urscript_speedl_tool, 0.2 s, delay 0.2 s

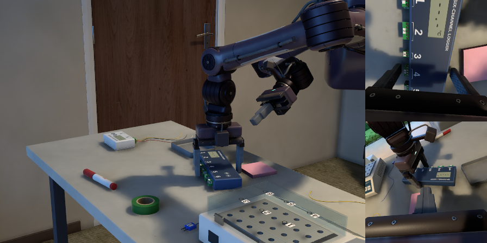R 202 352 1284, -67 50 -54, -46 29 84, 0. L 92 453 1169, 1 100 0, 99 -1 16, 98. Camera 474, 0 27 96, 100 0 0

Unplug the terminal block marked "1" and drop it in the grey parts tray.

speedl(in_tool([0.000, 0.000, 0.000, 0.00, 0.00, 0.00]), a=5) # right
rq_move(255) # right
speedl(in_tool([0.012, -0.005, -0.087, -0.01, 0.01, -0.15]), a=5) # left
rq_move(120) # left
